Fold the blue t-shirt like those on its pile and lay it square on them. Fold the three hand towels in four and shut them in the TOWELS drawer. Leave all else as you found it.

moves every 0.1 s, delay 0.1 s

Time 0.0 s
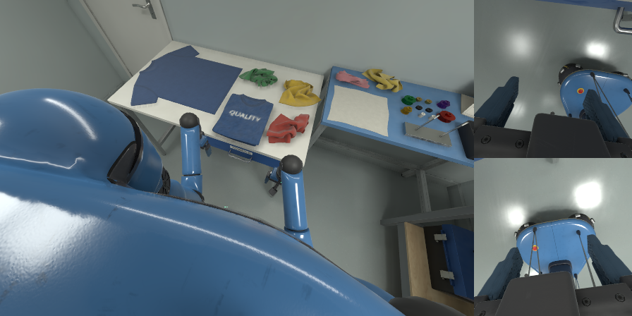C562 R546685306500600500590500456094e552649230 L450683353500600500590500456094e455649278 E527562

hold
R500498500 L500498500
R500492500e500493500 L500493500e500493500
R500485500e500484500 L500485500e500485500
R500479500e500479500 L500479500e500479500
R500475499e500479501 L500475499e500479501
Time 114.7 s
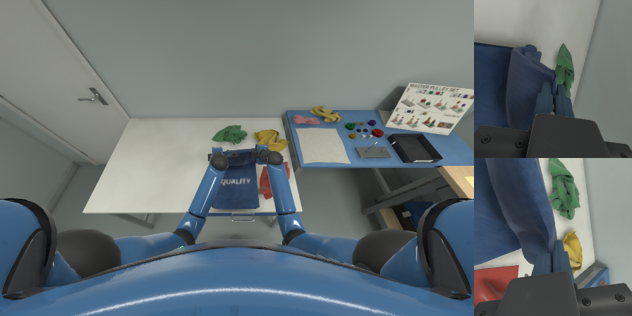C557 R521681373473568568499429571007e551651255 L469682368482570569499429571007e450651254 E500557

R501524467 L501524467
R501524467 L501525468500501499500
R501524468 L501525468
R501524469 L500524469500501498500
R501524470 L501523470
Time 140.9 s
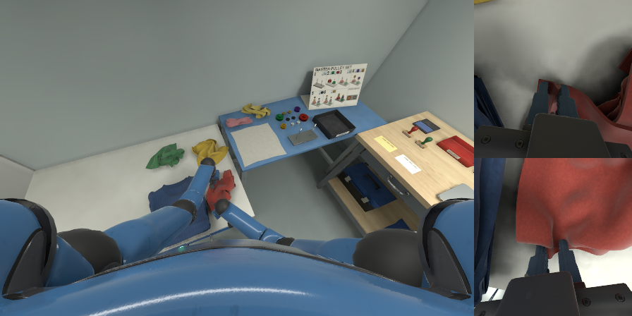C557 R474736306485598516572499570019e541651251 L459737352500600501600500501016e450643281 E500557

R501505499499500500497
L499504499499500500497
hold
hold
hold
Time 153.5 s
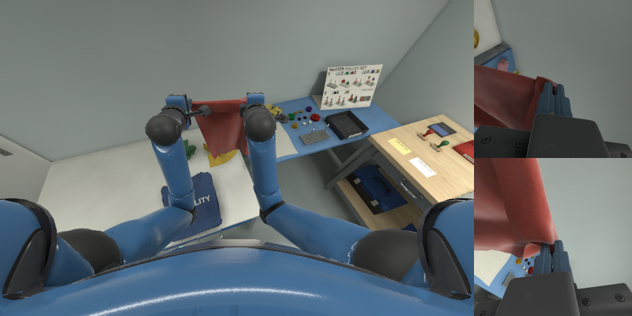C557 R511592368498539592499408539006e530640281 L454592365498538593500407538004e450643279 E500557

B488532514
B486534515
B485536516
B485538517
B484540518
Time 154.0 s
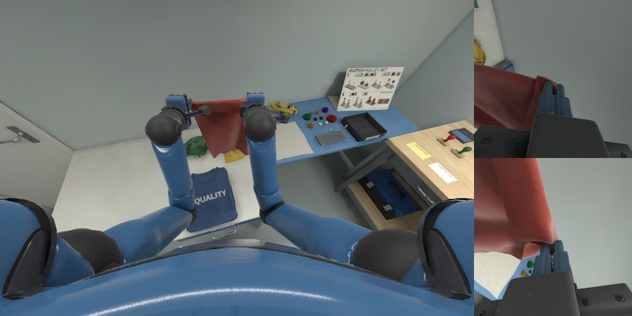C557 R511592368498539592499408539006e530640281 L454592365499538593500407538004e450643279 E500557

B483541518
B483543519
B482544520
B481546520
B481547521
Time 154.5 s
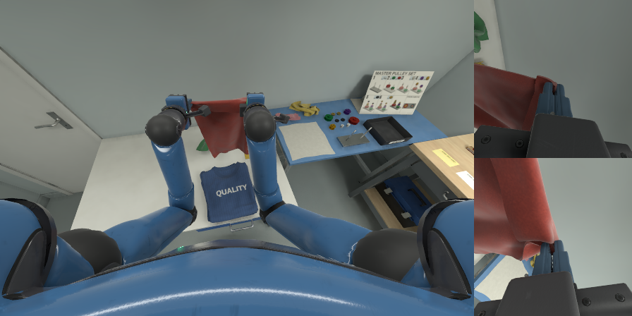C557 R511592368498539592499408539006e530640281 L454592365499537593500407537004e450643279 E500557

B481548521
B480549522
B479550522
B479550522
B480550522
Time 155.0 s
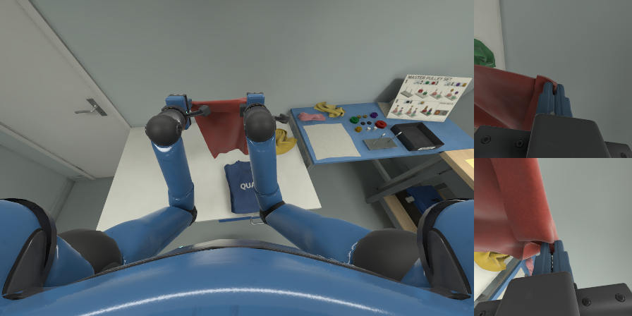C557 R511592368498539592499408539006e531640281 L454592365499537593500407537004e450643279 E500557

B479551523
B479551523
B479550522
B480550522
B480550522
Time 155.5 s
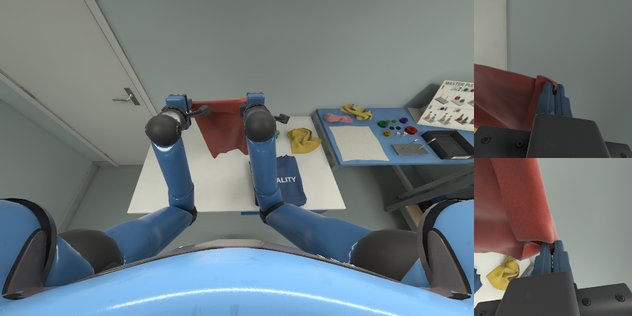C557 R511592368498539592499408539006e531640281 L454592365499537593500407537004e451643279 E500557

B480549522
B480548522
B481548521
B481546520
B481545520
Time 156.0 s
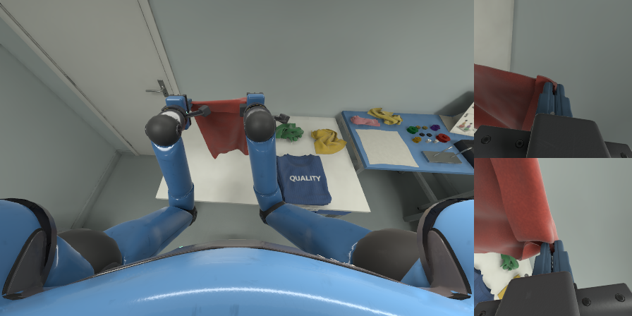C557 R511592368499539592499408539006e531640281 L454592365499537593500407537004e450643279 E500557

B482544520
B483542519
B484540518
B485539517
B485537516
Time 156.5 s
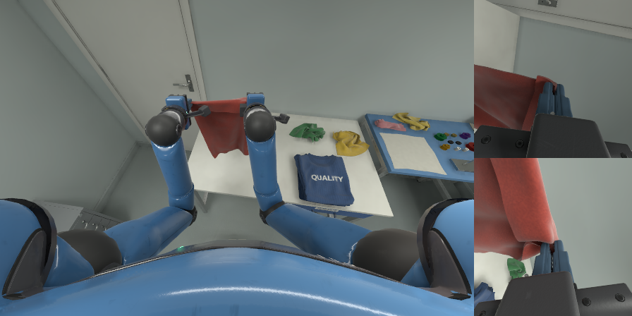C557 R511592369499539592499408539006e531640281 L454592365499537593500407537004e451643279 E500557

R501500500 B486534515
B487532515
B488530514
B489528512
B490525511
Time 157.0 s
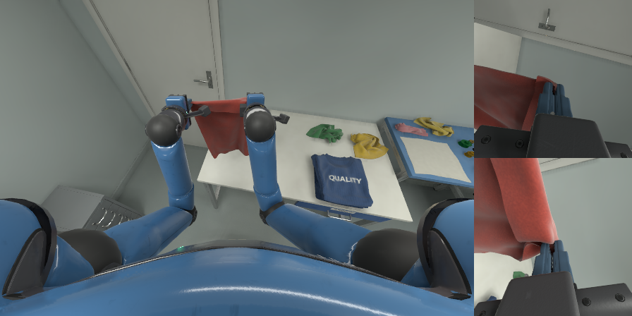C557 R511592368499539592499408539006e531640281 L454592365499537593500407537004e451643279 E500557

B491523510
B492520509
B493517507
B494514506
B496512505
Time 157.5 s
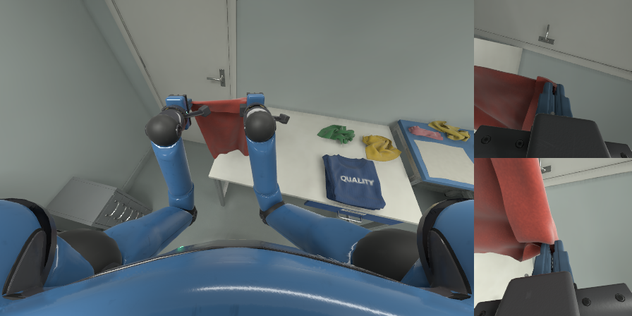C557 R511592368499539592499408539006e531640281 L454592365499537593500407537004e451643279 E500557

B497509504
B498506503
hold
hold
hold
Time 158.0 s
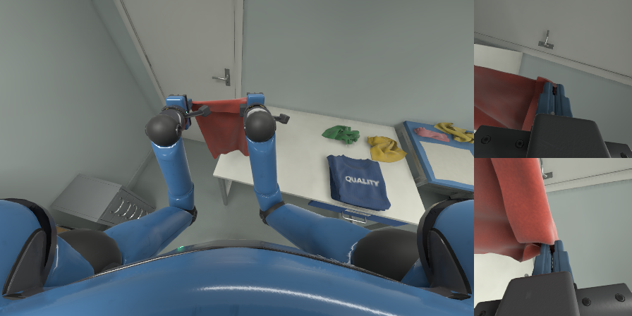C557 R511592368499539592499408539006e531640281 L454592365499537593500407537004e451643279 E500557

hold
hold
hold
hold
hold
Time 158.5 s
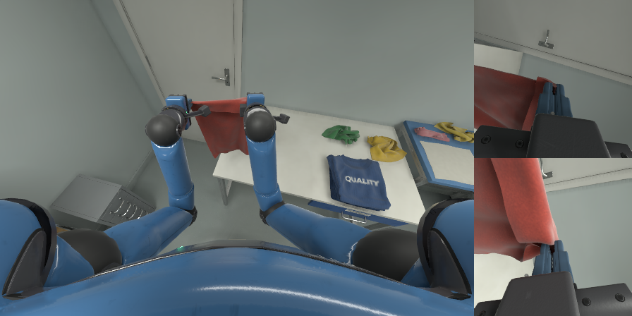C557 R511592368498539592499408539006e530640281 L454592365498537593500407537004e450643279 E500557

hold
R503505498499501500500 L503505500499500500500
R505510496498501500500 L505510501498501500500
R505512495498502500500 L505512500497502500500
R505513495498502500500 L504513500497502500500
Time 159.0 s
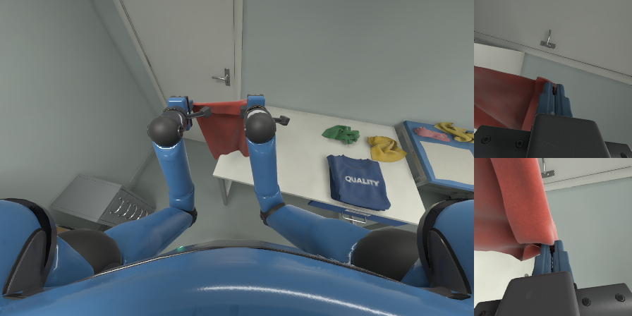C557 R512594368499540592500408540006e531641280 L455594366499539592500408539004e450644278 E500557

R506514494497502500500 L505515500497502499500
R507516493496502500500 L506517500496502499500
R507519492496503500500 L506519499496502500500
R508522491495503500500 L507522499495503500500
R509524489495504500500 L508525498494503500500
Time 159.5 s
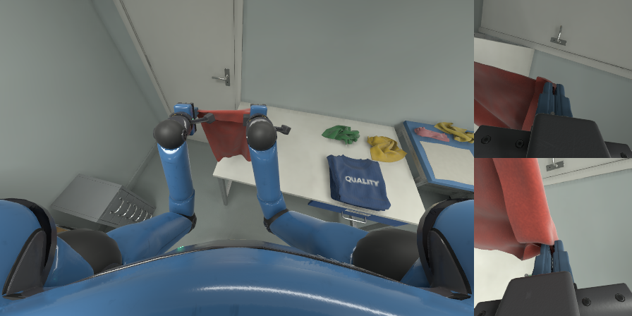C557 R516603364503545589502411545006e535644274 L458603366503545589502410544004e450646273 E500557

R509526488494504500500 L508528497494504500500
R508530487493504500500 L509531497493504500500
R508532485493505500500 L509533496493504500500
R508535482493505500500 L509536493492504501500
R508537478492504501500 L508538489491504501500
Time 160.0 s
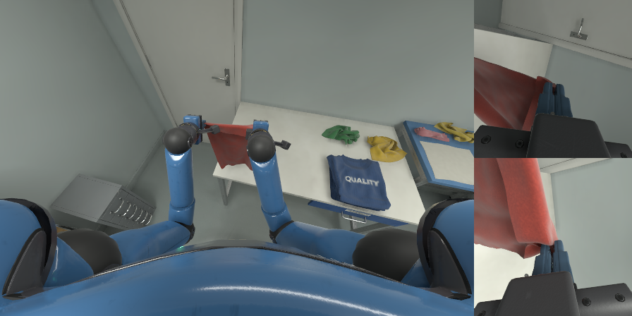C557 R520619358509555583506416554006e540648265 L463619365509555583506416554004e449648265 E500557

R507539474491504502500 L508540484491504502500
R506541470491504502500 L508542479491504502500
R505542469490504502500 L506543477490504502500
R504543470490504502497 L505544478490504502500
R503544477490504501500 L503545482490504502500
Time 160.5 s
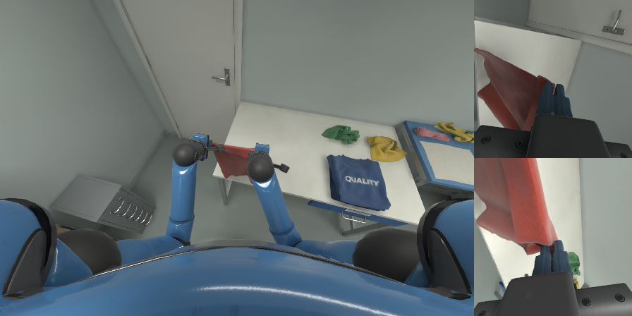C557 R524641344514568572513426566006e548652248 L467642356514568572513427567004e447651252 E500557

R502544484490504501500 L502546487490504502500
R501544491489503502500 L500545493489503502500
R500544496489501503500 L499543497489501503500
R500542498489500503500 L499542499489500503500
R500540497489500503500 L499540498489500503500
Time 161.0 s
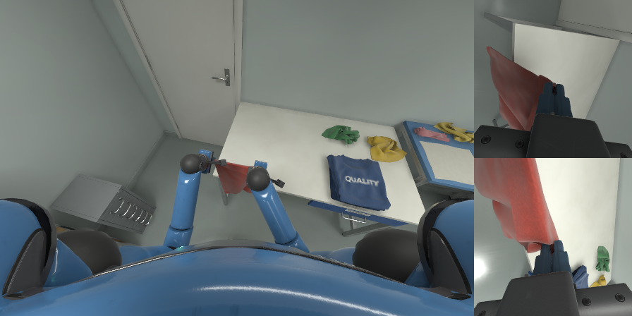C557 R525665336515580558519440578006e554652240 L468666349515581557520441578004e446652245 E500557

R499538497489500503500 L499537497490500503500
R500535498490500503500 L499533498491500503500
R500532498491500502500 L499531498491500502500
R500529498492500502500 L499529498492500502500
R499526499493500502500 L499526499493499502500
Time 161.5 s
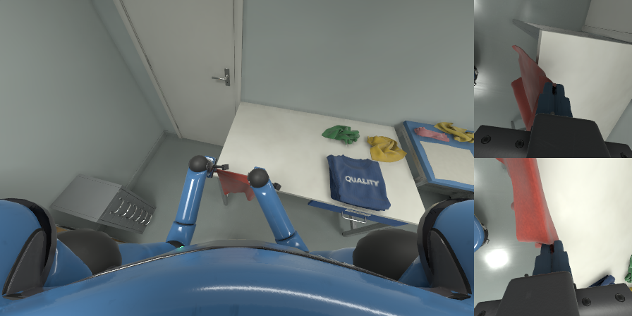C557 R524686334511590541522457588005e553652241 L468687348511591541522458588004e447652248 E500557

R500523500494500502500 L500522499494499502500
R500520499494500501500 L500520498495500502500
R500518499495500501500 L499518498495500501500
R500516499496500501500 L499515499495500501500
R500514500496500501500 L499513499496500501500
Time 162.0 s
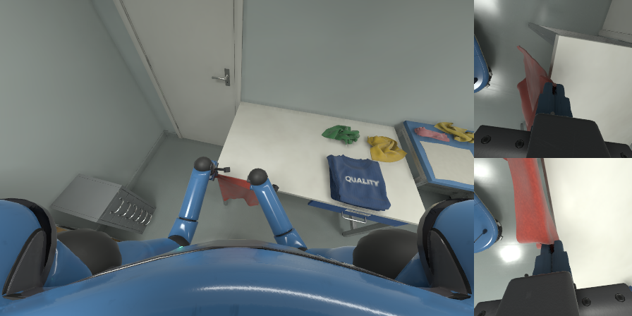C557 R524699333508595531523468592005e552652243 L468699348508595531523468592004e447651251 E500557

R500512500496500501500 L500512499496500501500
R500511499497500501500 L500511499497500501500
R501507499 L500506500
hold
hold
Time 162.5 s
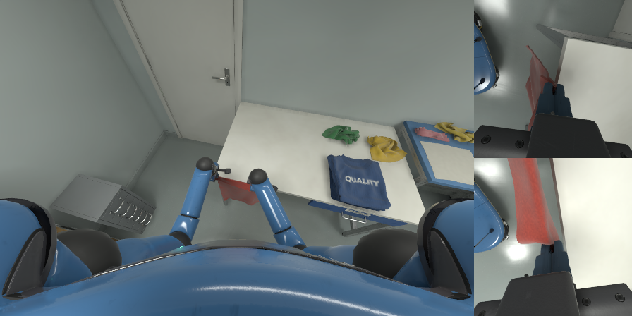C557 R524705333506596526523474594005e551652245 L468705347507596526523473594004e448651254 E500557

hold
hold
hold
B502499500
B506498500
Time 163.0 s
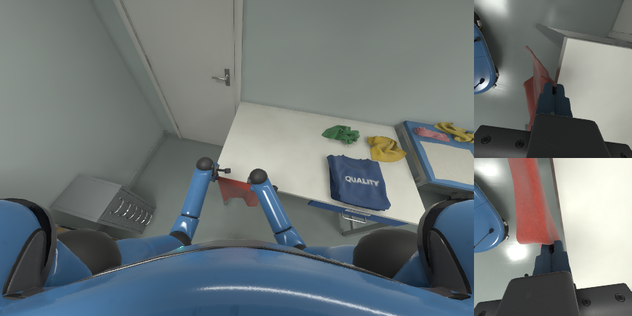C557 R524705333506596526523474594005e552652245 L468705348507596526523473594004e448651254 E500557

B510497500
L500501501 B514497500
B519495500
B523494500
B526493500
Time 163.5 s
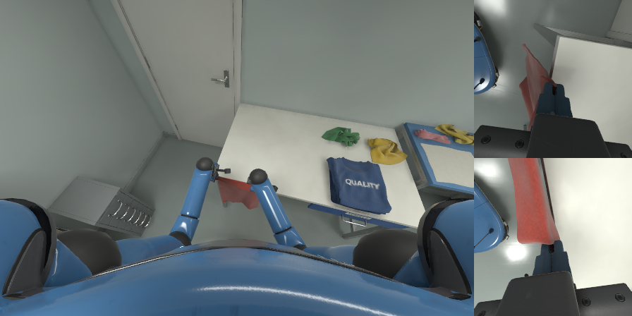C557 R524705334506596526523473594005e552652245 L468705348507596526523473593004e448651255 E500557

B529492500
R500500500 B532491500
B534491500
B536491500
B537490500
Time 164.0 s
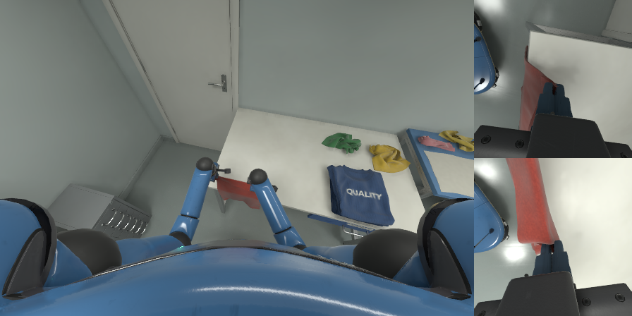C557 R524705334506596526523473594005e551652245 L468705348507596526523473594004e448651254 E500557

B538490500
B539490501
B539490501
B538490500
B536490500
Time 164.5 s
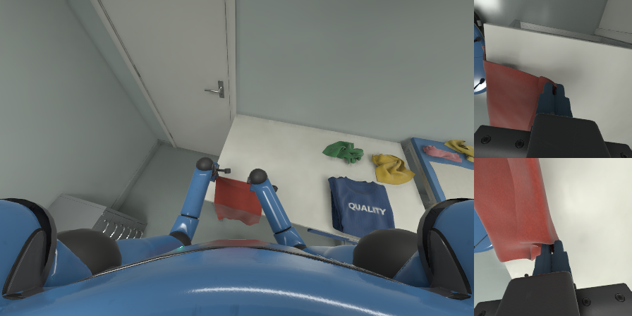C557 R524705333506596526523474594005e551652245 L468705347507596526523473594004e448651254 E500557

B534491500
B533491500
B530492500
B527493500
B524494500
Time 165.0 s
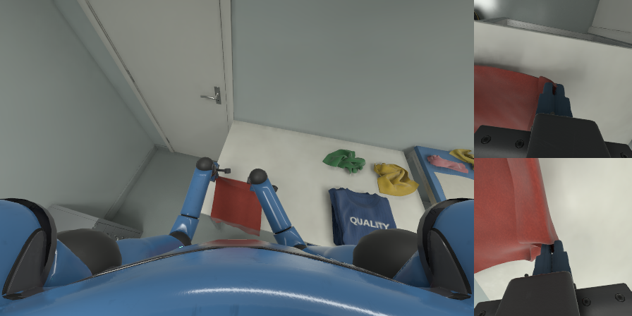C557 R524705333506596526523474594005e551652245 L468705347507596526523473594004e448651254 E500557

B521495500
B516496500
B511497500
B507498500
hold
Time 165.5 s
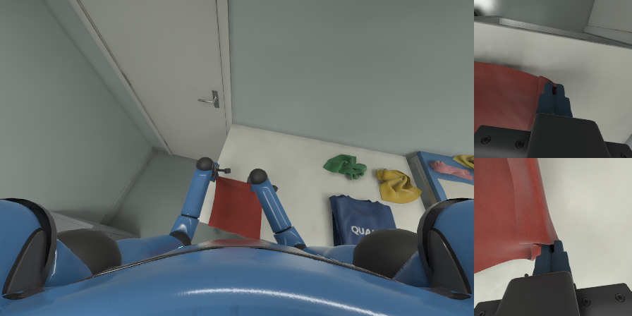C557 R524706333506597525523474594005e551652244 L468706347507596526523474594004e448651253 E500557

hold
hold
hold
hold
hold
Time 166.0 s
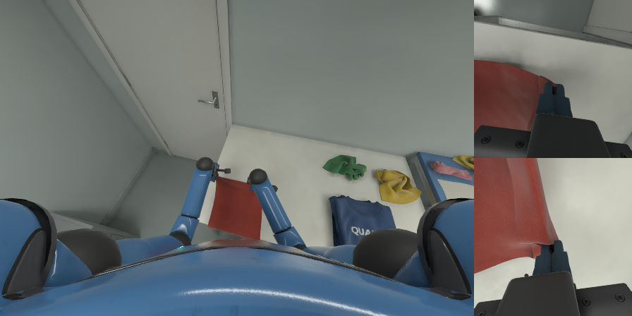C557 R524705334506596526523473594005e552652245 L468705348507596526523473594004e448651254 E500557

L500500500500500500500
hold
hold
hold
hold
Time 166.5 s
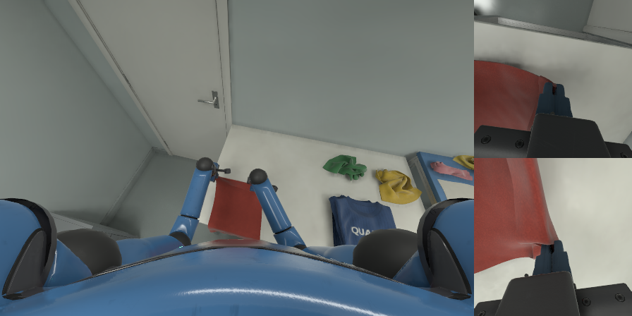C557 R524705333506596526523474594005e551652245 L468705347507596526523473593004e448651254 E500557

hold
hold
hold
hold
hold
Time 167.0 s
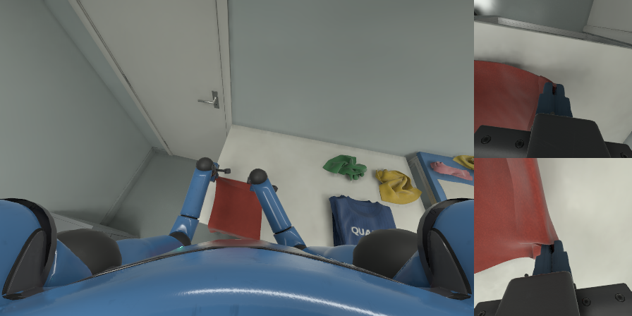C557 R524705333506596526523474594005e551652245 L468705347507596526523473593004e448651253 E500557

hold
hold
hold
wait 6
R500501500 L500501500
R500505500e500505500 L500505500e500505501
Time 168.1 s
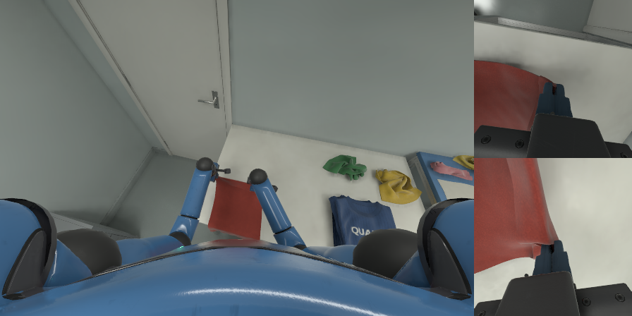C557 R524705333506596526523474594005e551652245 L468705347507596526523473593004e448651254 E500557

R500512500e500513500 L500512500e500513501
R500519500e500519500 L500519500e500519501
R500525500e500521500 L500525500e500521501
R500526500e500521500 L500526500e500521501
R500522499e500521499 L500522500e500521500
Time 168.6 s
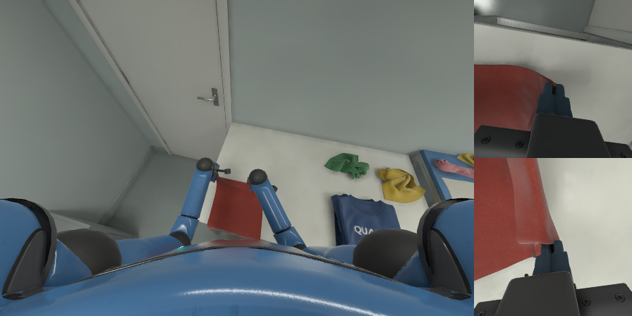C557 R524707334506596526523473594005e551652245 L468707347507596526523473593004e448651254 E500557

R500520499e500521499 L500520500e500521500
R501520500e500521500 L499520499e500521501
R501519500e500521500 L499519499e500521501
R500520500e500521500 L500520500e500521501
R500519500e500521500 L500519500e500521501
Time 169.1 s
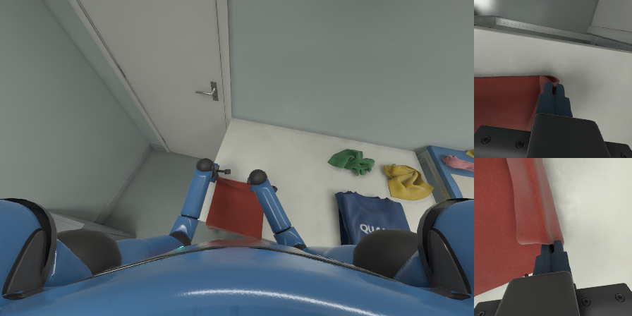C557 R524707334506596526523473594005e551652245 L468707347507596526523473593004e448651254 E500557

R500514500e500520500 L500514500e500520501
hold
hold
hold
hold
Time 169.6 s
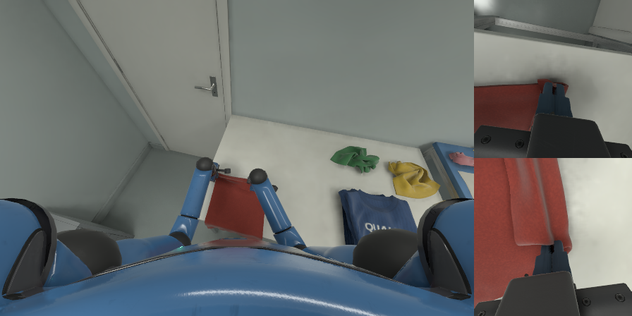C557 R524705333506596526523473594005e551652245 L468705347507596526523473593004e448651253 E500557

hold
R501501504499500500500 L500500504
R503501508498500500500 L502500509499500500500
R504500513498500500500 L503501513498500500500
R504500516497500501500 L503501516498500501500
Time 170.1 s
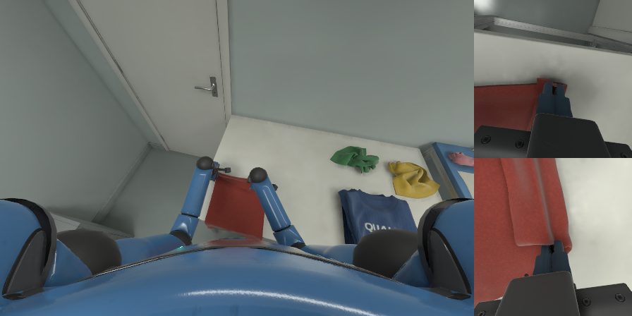C557 R524705335506597525523475594005e551652247 L468705349507596526523473594004e448651256 E500557

R505501520496500501500 L504500520498500501500
R506501523496500501500 L505500523498500501500
R506501528495500501500 L506501528497500501500
R507501531495501501500 L507501532497500501500
R508501534494501501500 L507500534497500501500
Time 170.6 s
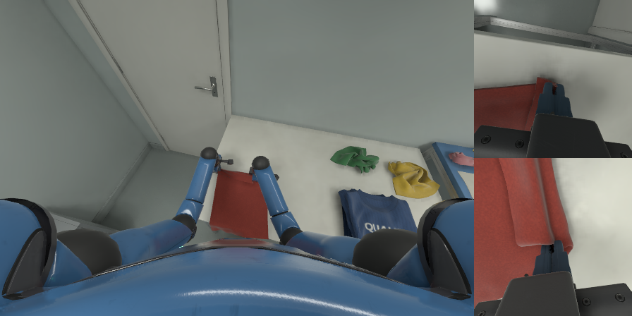C557 R527706347504598518523482595005e547650260 L471706361506597522523477594004e451647270 E500557

R509501535494500501500 L507500534497500501500
R508501534494500501500 L508500534497500501500
R508501532495500501500 L508500533497500501500
R508500528495500501500 L506500529498500501500
R506500525496500501500 L505500525498500501500
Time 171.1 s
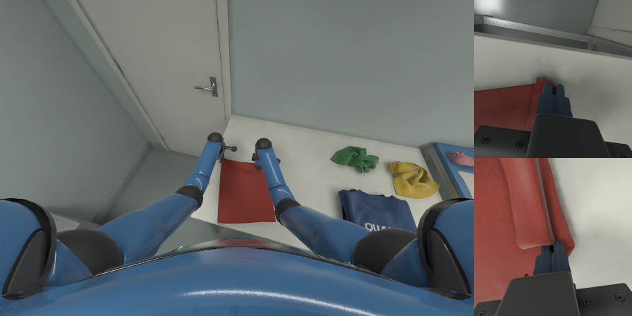C557 R531706365502600507524493597005e545642283 L475706380504599516524483596004e456634293 E500557

R505500521497500501500 L504500521
R504501516497500500500 L504499517499500500500
R504501513498500500500 L503500513499500500500
R503500510498500500500 L502500510
R502500505 L500499505499500501500
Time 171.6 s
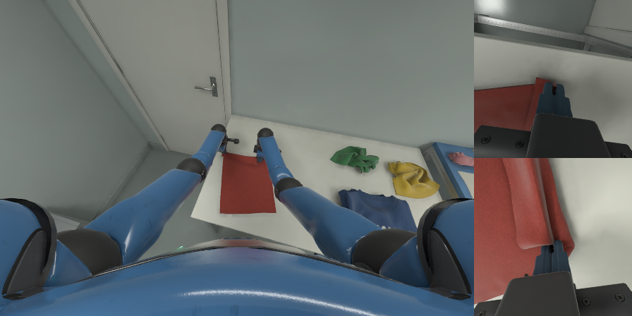C557 R533706376500600501524499597005e545632298 L477707391504599514524485596004e460617310 E500557

R501501501
hold
hold
R500500500
hold
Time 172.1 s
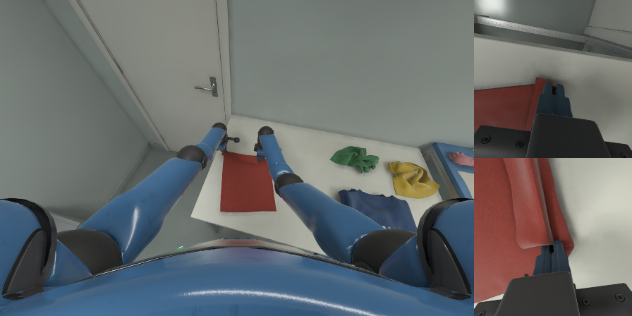C557 R534706378500600500524500597005e545630301 L477706392503599514524486596004e461610316 E500557

L500500500
hold
R500500499500500500539
hold
hold
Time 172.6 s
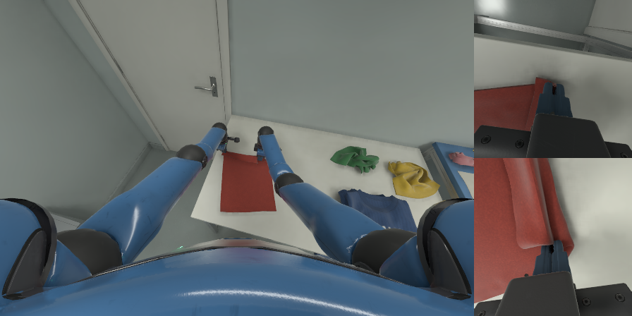C557 R534706378500600500524500597005e544630300 L477706392503599514524486596004e461610316 E500557

hold
hold
hold
hold
hold
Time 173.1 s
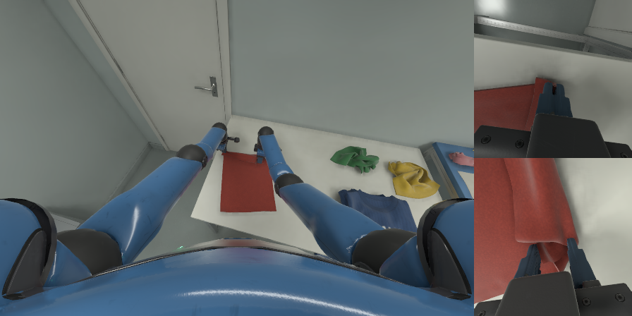C557 R534706377500600500524500597044e544630300 L477707392503599514524486596004e461610316 E500557

hold
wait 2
R501497501
R502494502
R504489503500499500500
R505485504500498500500
